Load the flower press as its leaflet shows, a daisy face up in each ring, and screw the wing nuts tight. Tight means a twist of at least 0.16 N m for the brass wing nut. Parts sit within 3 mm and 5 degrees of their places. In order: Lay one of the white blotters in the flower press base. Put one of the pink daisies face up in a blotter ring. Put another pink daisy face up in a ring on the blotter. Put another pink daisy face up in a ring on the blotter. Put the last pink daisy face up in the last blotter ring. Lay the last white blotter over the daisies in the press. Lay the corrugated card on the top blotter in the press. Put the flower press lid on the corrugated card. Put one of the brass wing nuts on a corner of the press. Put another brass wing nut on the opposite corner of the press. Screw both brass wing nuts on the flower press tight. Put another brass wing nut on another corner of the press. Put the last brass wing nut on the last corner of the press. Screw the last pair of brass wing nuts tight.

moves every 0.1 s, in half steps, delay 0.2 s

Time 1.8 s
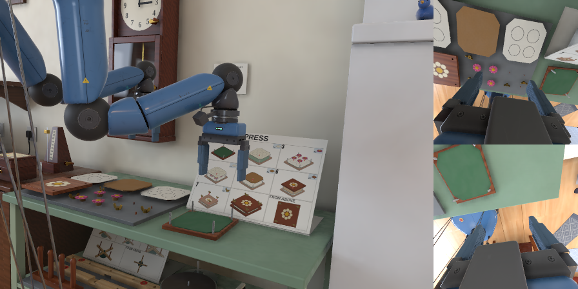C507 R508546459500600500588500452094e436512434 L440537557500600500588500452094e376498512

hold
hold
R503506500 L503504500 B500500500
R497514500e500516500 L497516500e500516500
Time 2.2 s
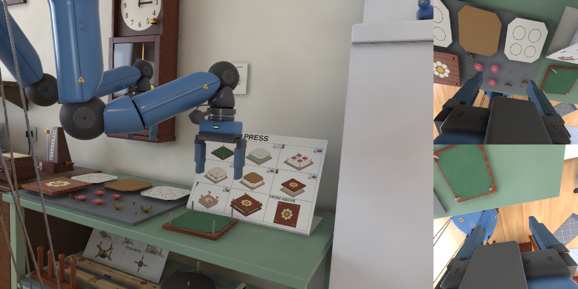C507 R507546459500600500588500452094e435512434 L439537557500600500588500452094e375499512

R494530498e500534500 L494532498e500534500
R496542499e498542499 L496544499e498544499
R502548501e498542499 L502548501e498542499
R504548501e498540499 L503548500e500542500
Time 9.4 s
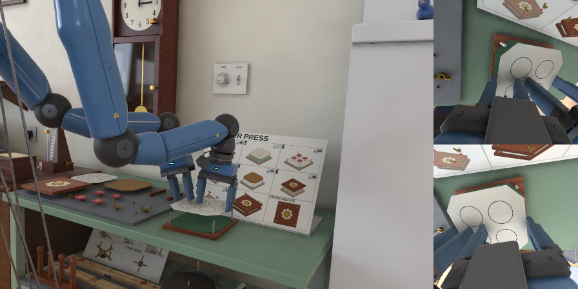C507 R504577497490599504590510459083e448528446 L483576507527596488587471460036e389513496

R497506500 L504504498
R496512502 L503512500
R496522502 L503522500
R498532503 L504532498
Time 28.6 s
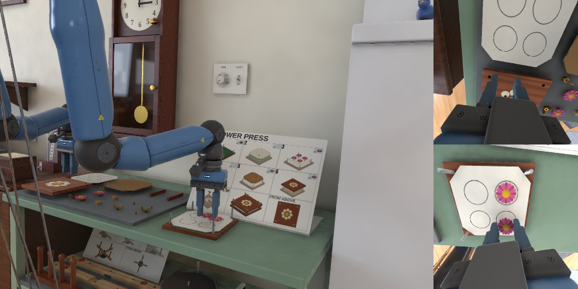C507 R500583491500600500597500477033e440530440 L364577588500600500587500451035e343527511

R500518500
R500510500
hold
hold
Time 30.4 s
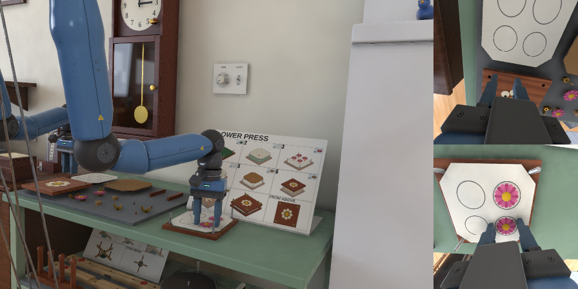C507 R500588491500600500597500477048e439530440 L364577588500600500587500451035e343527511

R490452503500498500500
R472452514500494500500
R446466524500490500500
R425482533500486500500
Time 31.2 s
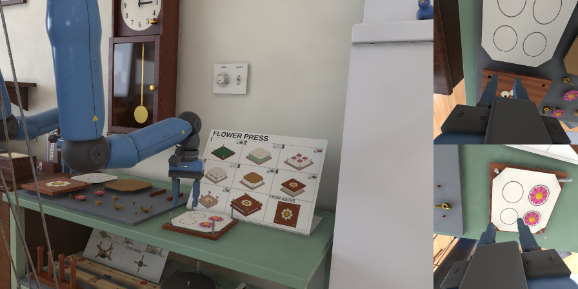C507 R481577499501600500599499489048e434531437 L363577588500600500587500451035e343527511

R404500540500482500500
R404500540502482501500
R406500541502482501500
R405502543500482503500
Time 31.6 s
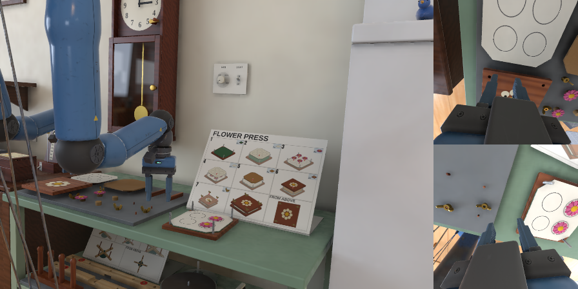C507 R461577508501600500600499503048e432531435 L364577588500600500587500451035e343527511

R405502543500482503500
R406500541502482501500
R406500541502482501500
R405500543499482502500
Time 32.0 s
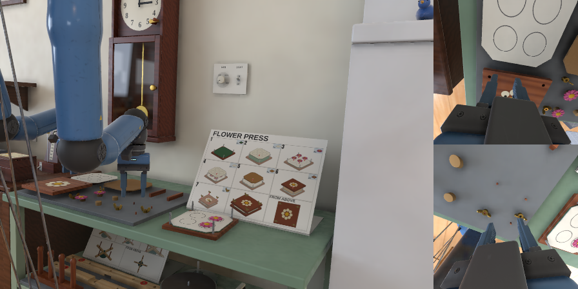C507 R440577517501600500599499517048e431531438 L364577588500600500587500451035e343527511

R406500544499482502500
R405500543502482501500
R405500543502482501500
R409500541500482503500
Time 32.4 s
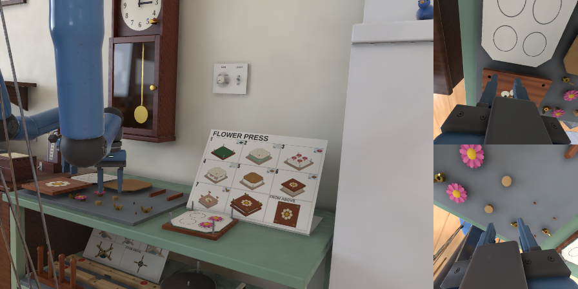C507 R419577527501600500595499530048e429530447 L364577588500600500587500451035e343527511

R411500541500482503500
R425500533500486500500
R447498523500490500500
R472498511
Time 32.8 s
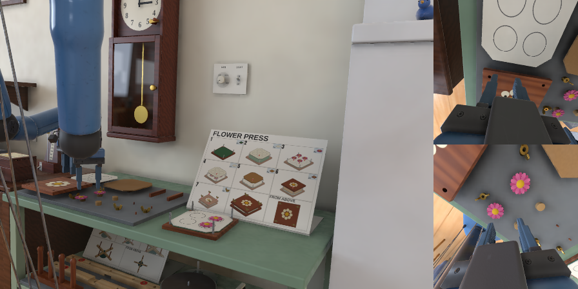C507 R399577535500600500590500543048e423527458 L364577588500600500587500451035e343527511

hold
R500500500
hold
hold
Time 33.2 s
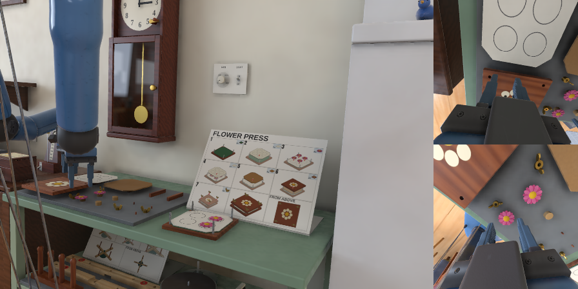C507 R393577538500600500589500546048e420525463 L363577588500600500587500451035e343527511

R500510500
R500522500
R501534498
R504540498
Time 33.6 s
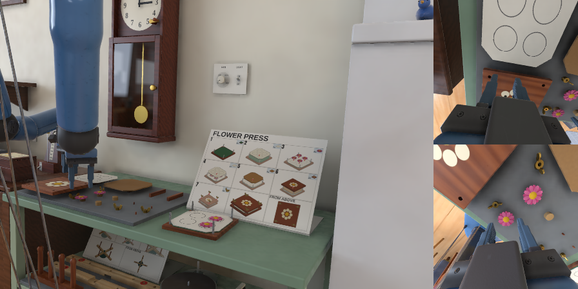C507 R393579538500600500589500546048e420525463 L363577588500600500587500451035e343527511

R503532500
R500520500
hold
hold
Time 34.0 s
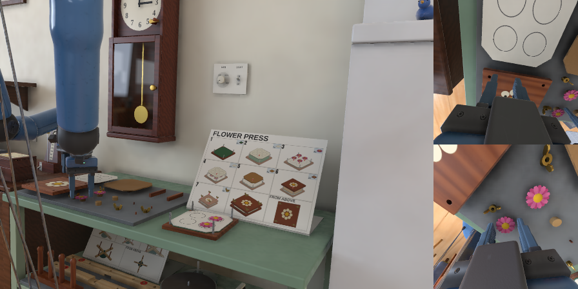C507 R394586538500600500589500546048e420525462 L364577588500600500587500451035e343527511

hold
hold
R501500498500500500497
hold
R500500500
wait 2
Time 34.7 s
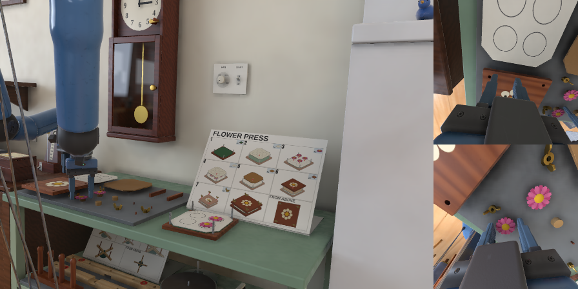C507 R394587537500600500589500546048e420525462 L364577588500600500587500451035e343527511

R500500500500500500497
hold
R500498500500500500497
hold
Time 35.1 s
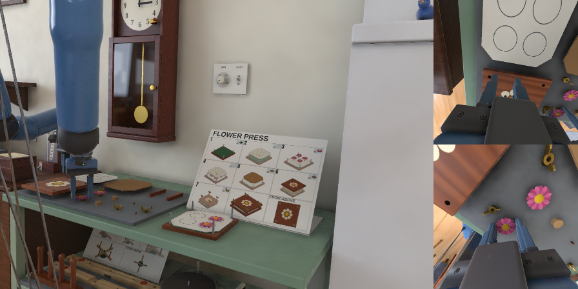C507 R394587538500600500589500546042e420525462 L364577588500600500587500451035e343527511

R500500500500500500497
hold
hold
R500498500500500500497
hold
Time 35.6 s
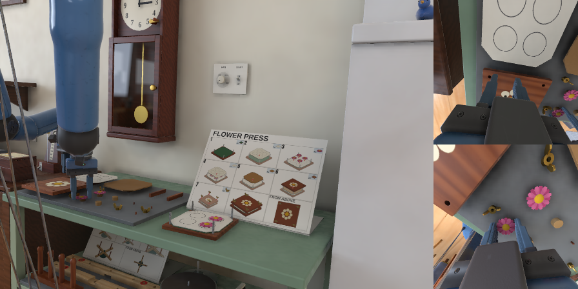C507 R394587538500600500589500546038e420525462 L364577588500600500587500451035e343527511

hold
R498500499500500500497
hold
R501494498
R503484500500500500497
R507466498500502500500
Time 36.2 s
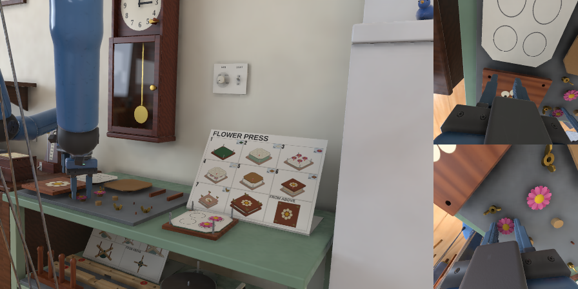C507 R394587538500600500589500546035e420525462 L364577588500600500587500451035e343527511

R516454495500506500500
R544464488500514500500
R569478482500522500497
R585490477500526500500
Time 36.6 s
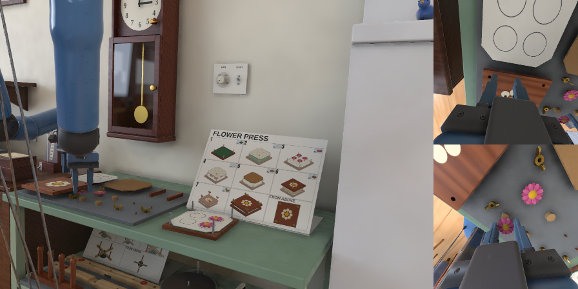C507 R396580537500600500590500544034e421526461 L363577588500600500587500451035e343527511

R594496476500530500500
R597500475500532500500
R595500474500530500500
R595500474498530499500
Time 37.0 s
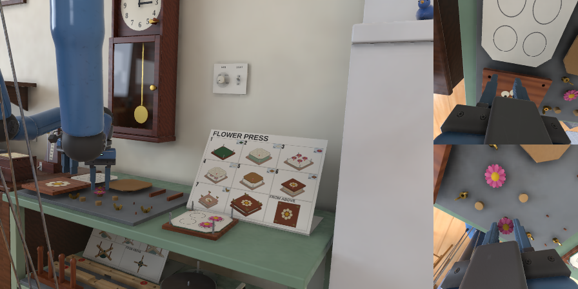C507 R416577532499600500597501522033e428529452 L364577588500600500587500451035e343527511

R597500475500530497500
R598500474501530498497
R595500474500530500500
R595502474498532499500
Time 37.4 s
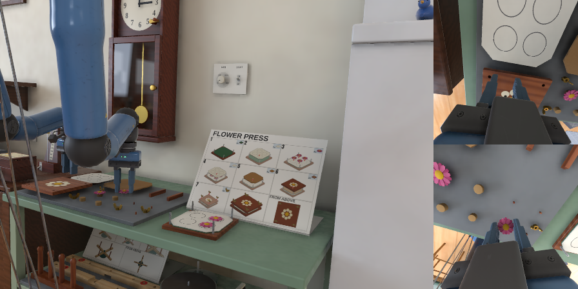C507 R435577527499600500600501502033e431530448 L363577588500600500587500451035e343527511

R597500475500532497500
R597500475500530497500
R597500475498530499500
R597498475500530500500
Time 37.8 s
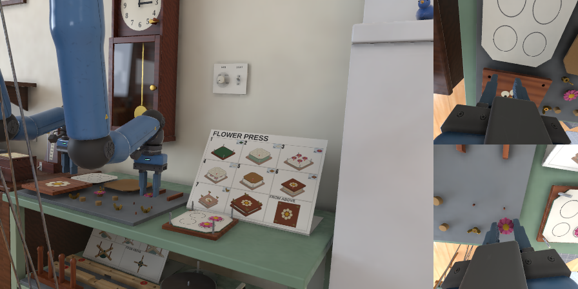C507 R456577521499600500598501478033e434530445 L364577588500600500587500451035e343527511

R597498475501530498500
R594500476500530497500
R587500478498528499500
R564500486500520500500
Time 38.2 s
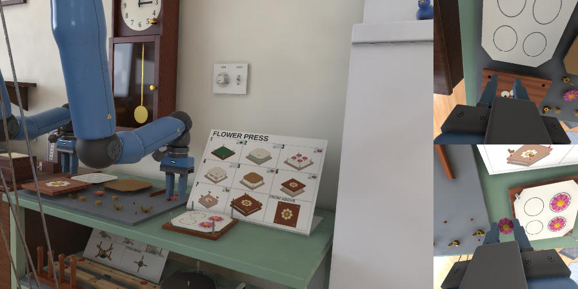C507 R478577515499600500590501456032e439530446 L364577588500600500587500451035e343527511

R540500490501520498500
R518498493500550497500
R504498498498576499500
R499500502500556500500
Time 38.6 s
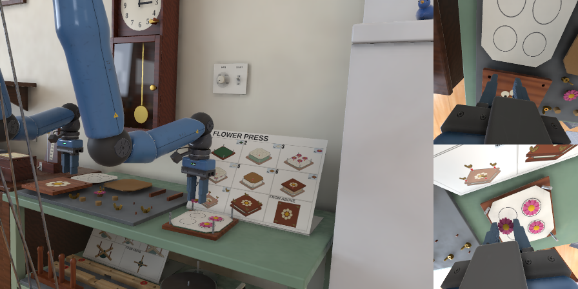C507 R492577512499600501580501440032e444529449 L364577588500600500587500451035e343527511

R499500502500520500500
hold
hold
R498512499
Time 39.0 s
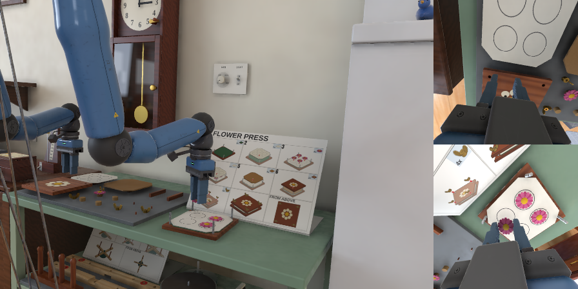C507 R493577511500600500552500415032e444528449 L363577588500600500587500451035e343527511

R498528499
R498540499
R498544499
R500534500
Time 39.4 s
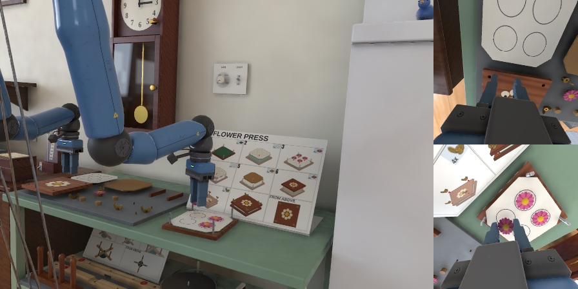C507 R493580511500600500552500415032e443529449 L364577588500600500587500451035e343527511

R500518500
R500506500
hold
hold
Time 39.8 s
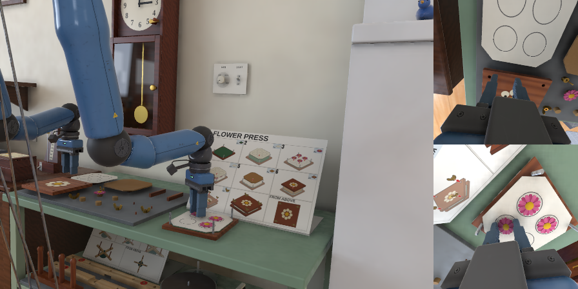C507 R493588511500600500552500415032e443529448 L364577588500600500587500451035e343527511

R500500500500500500515
hold
hold
hold
hold
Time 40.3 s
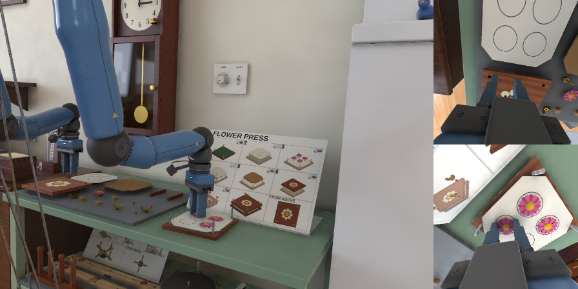C507 R493588511500600500552500415034e443529448 L364577588500600500587500451035e343527511

hold
R500496500
R500490500
R499478502
R492460504500498500500
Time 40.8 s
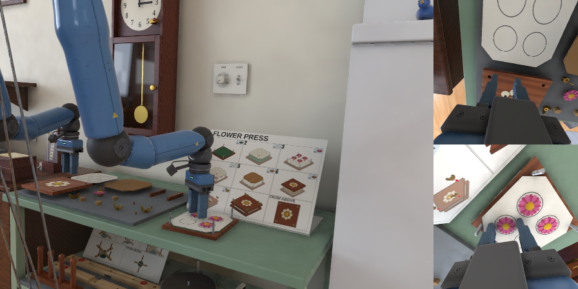C507 R493588511500600500552500415047e443529448 L364577588500600500587500451035e343527511

R481450508500496500500
R457460520500490500500
R432476534500484500500
R413490542500480500500
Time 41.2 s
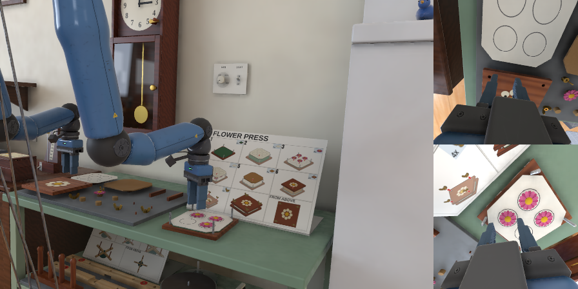C507 R491580512500600500554500416047e443529449 L364577588500600500587500451035e343527511

R404496547500478500500
R402500549499478502500
R402500549500478503500
R402500549502478501500
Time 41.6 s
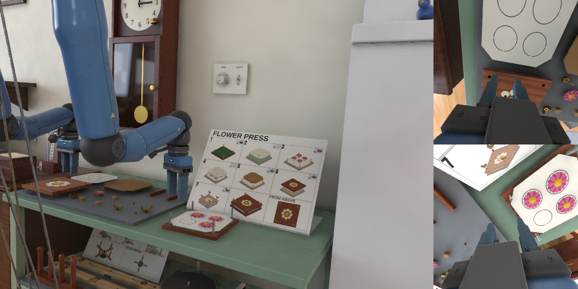C507 R473577521501600500565500424047e439529449 L364577588500600500587500451035e343527511

R402500549502478501500
R402500549500478500500
R402500549500478500500
R401500548500478503500
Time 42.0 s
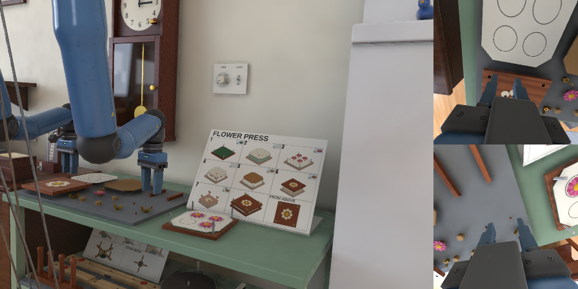C507 R451577532500600500577500437047e435528454 L364577588500600500587500451035e343527511

R404500547500478503500
R402498549502478501500
R402498549502478501500
R407500547500478500500
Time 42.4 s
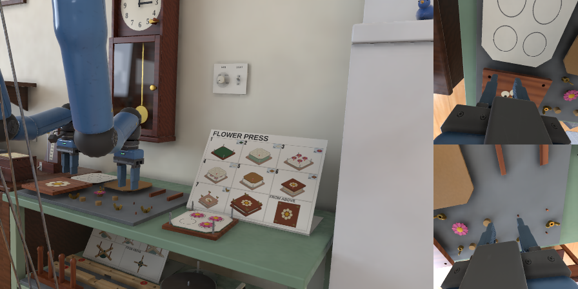C507 R429577543500600500587500451047e430526463 L364577588500600500587500451035e343527511

R413500542500480500500
R436498532502484501500
R461498518502490501500
R483500509
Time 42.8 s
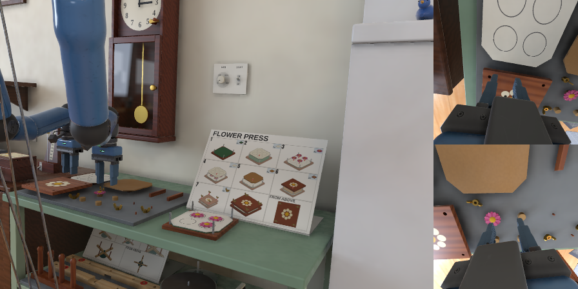C507 R406577554501600500594499467047e421519476 L363577588500600500587500451035e343527511

hold
R500498500
hold
R500502500
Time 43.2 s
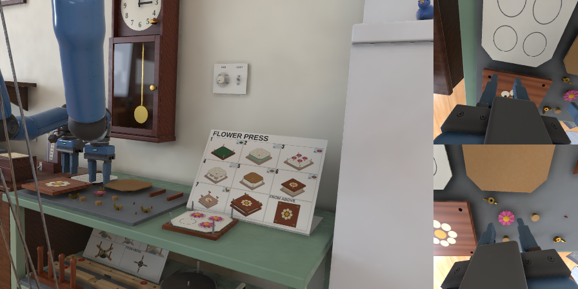C507 R403577556500600500595500470047e420518478 L364577588500600500587500451035e343527511

R501510498
R501522498
R501534498
R501540498
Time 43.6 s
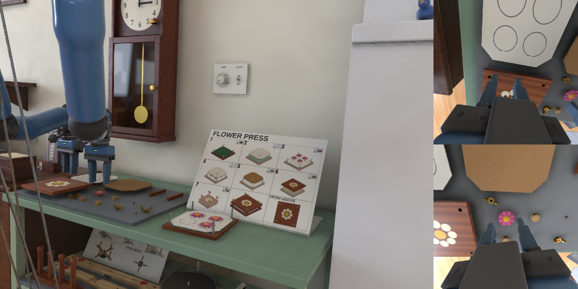C507 R403578556500600500595500470047e420518477 L363577588500600500587500451035e343527511

R501532498
R500518500
R500508500
hold
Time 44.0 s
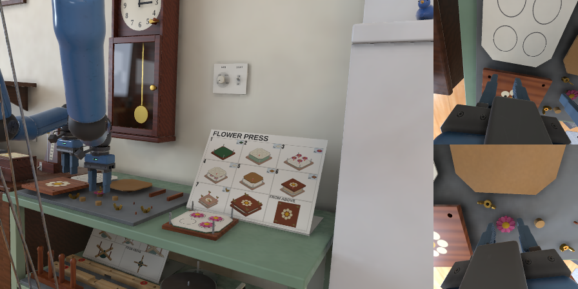C507 R403586555500600500595500470047e420518478 L364577588500600500587500451035e343527511

hold
hold
R500498500499500502497
hold
R500500500
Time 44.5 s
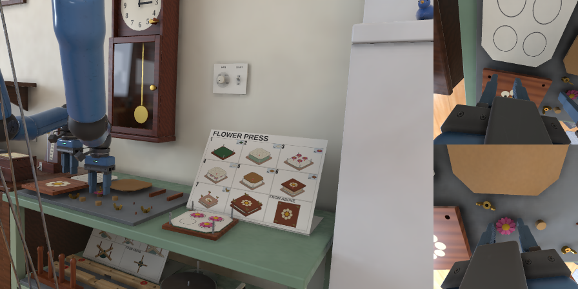C507 R403587555500600500595500470047e420518478 L364577588500600500587500451035e343527511

R501500498501500498497
hold
R500500500500500500497
hold
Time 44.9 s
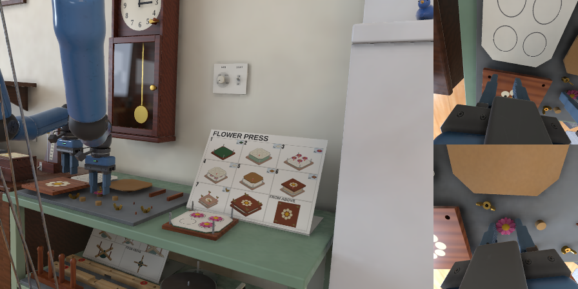C507 R403587555500600500595500470041e421518478 L364577588500600500587500451035e343527511

R500500500500500500497
hold
R498500499500500500497
hold
